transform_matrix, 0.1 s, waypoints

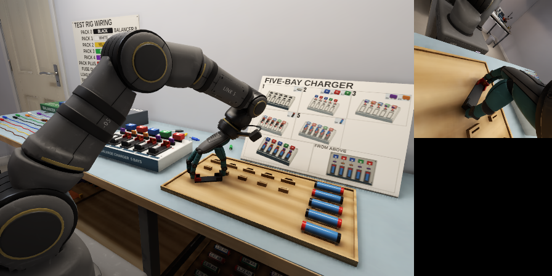R 432 -67 846, -1 0 -100, -65 76 0, 70, tips 13 -1 104, 18 81 106, 3 82 105. Base. Camera -40 -338 1130, 82 48 -32, 51 -86 3
matrix: -0.762 -0.647 -0.006 0.432 -0.647 0.762 0.000 -0.067 0.005 0.004 -1.000 0.846; gripper: 0.070; thumb: 0.013 -0.001 0.104; index: 0.018 0.081 0.106; middle: 0.003 0.082 0.105
base: 0.000 0.000 0.000

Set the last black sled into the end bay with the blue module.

matrix: -0.762 -0.647 -0.006 0.432 -0.647 0.762 0.000 -0.067 0.005 0.004 -1.000 0.847; gripper: 0.055; thumb: 0.014 0.018 0.105; index: 0.017 0.070 0.106; middle: 0.003 0.075 0.105
base: 0.001 0.001 0.001
